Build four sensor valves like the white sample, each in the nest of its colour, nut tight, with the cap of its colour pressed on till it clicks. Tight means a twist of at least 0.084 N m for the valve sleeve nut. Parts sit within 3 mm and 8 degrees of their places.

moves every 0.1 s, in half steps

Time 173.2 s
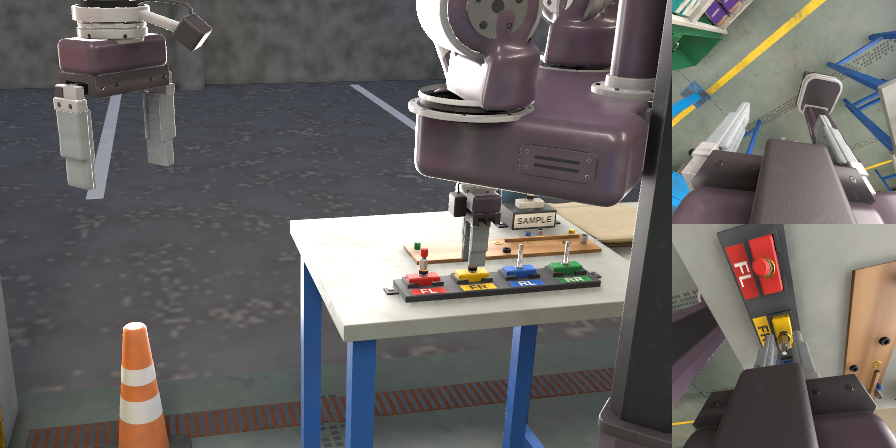C519 R560629573500600500470500596024e545508595 L446555443501600500554499584094e495449451

R502500500500382500500
R502500500500382498500
R502498500502380498500
R502498500502390500500
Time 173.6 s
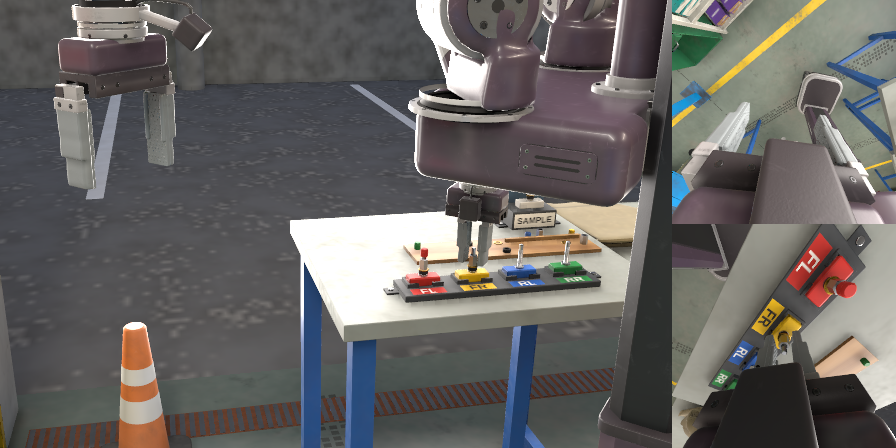C519 R560629573500600500408500539024e545508595 L446555443501600500554499584094e495449451

R502498498500432500500
R502500498500474500500
R502500500500496500500
hold
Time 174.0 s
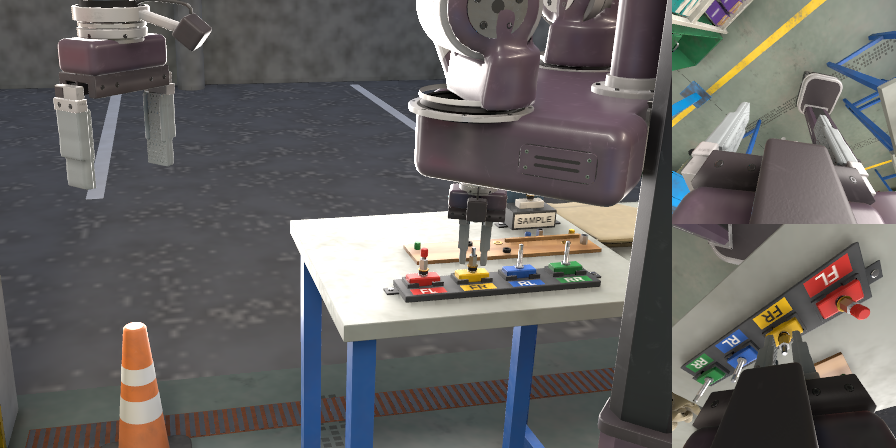C519 R560630573500600500402500519024e545508595 L446555443501600500554499584094e495449451

R502498500
R502498498500500500476
hold
hold
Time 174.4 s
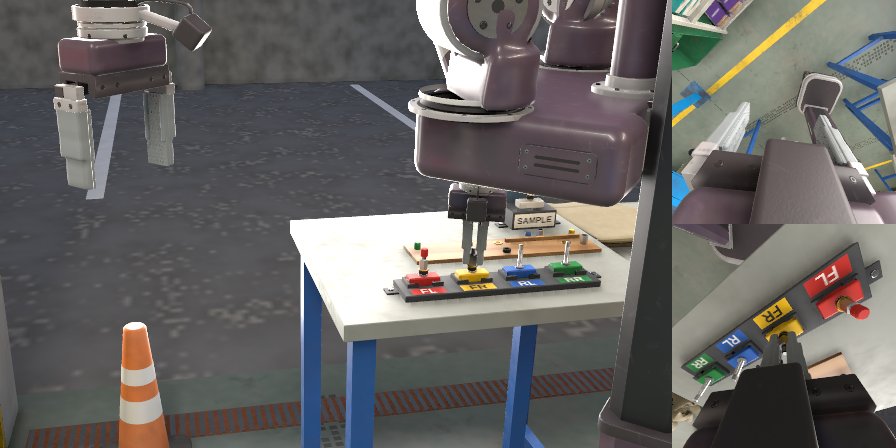C519 R560629573500600500402500519012e545508594 L446555443501600500554499584094e495449451

hold
R502498500500508500500
R502498500500546502500
R502500500500588502500
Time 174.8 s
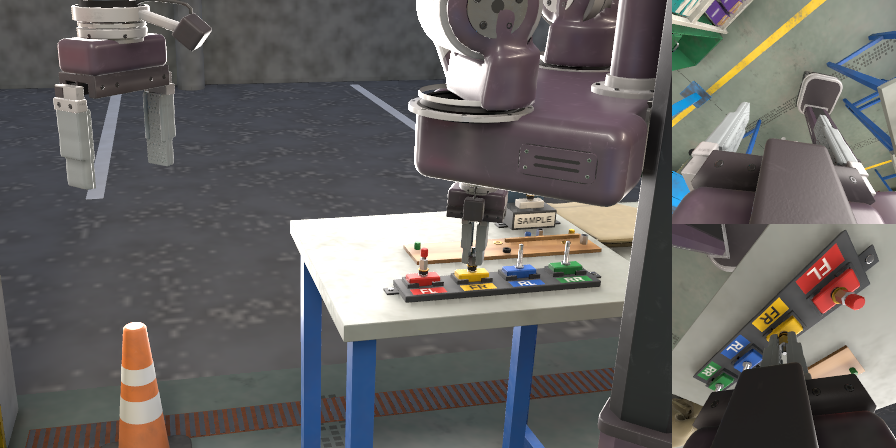C519 R560629573500600500409500541012e545508595 L446555443501600500554499584094e495449451

R502500500500610502500
R502500500500614500500
R502500500500614500500
R502500500500614502500e496504506 Le500502500
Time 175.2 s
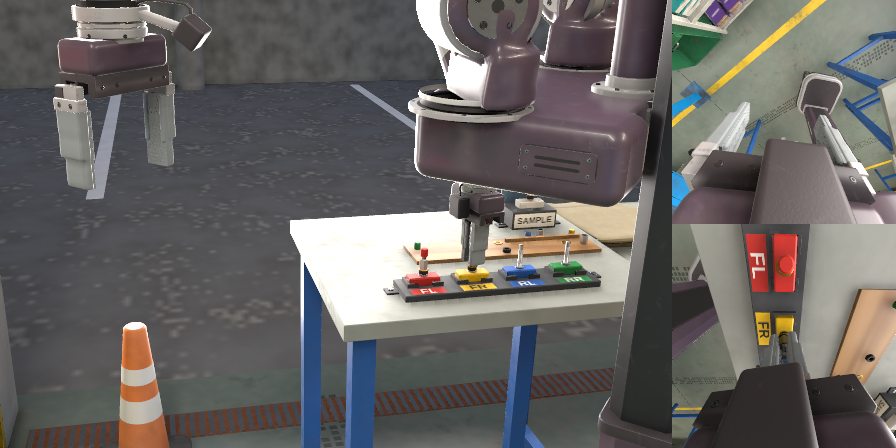C519 R560629573500600500469500595012e545508594 L446555443501600500554499584094e495449451

R502500500500612502500
R502500500500612502500
R502500500500614502500
R502498500500614502500
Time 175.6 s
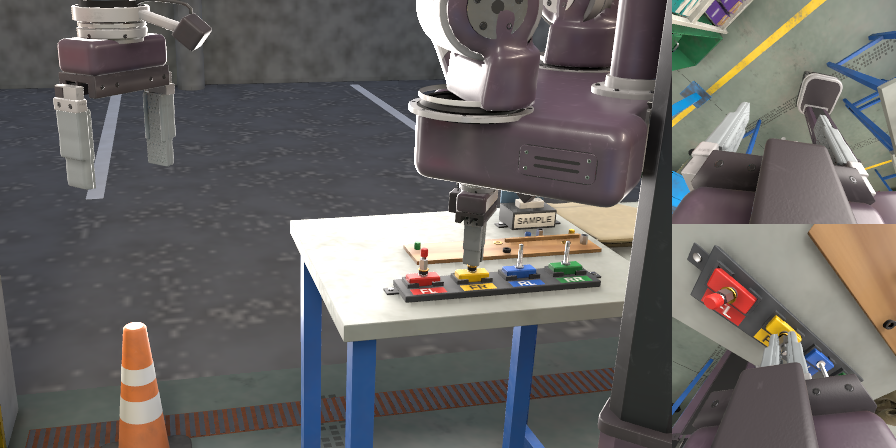C519 R560629573500600500550500586012e544508595 L446555443501600500554499584094e495449451

R502498500500612502500
R502500500500614502500
R502500500500614502500
R502498500500612502500
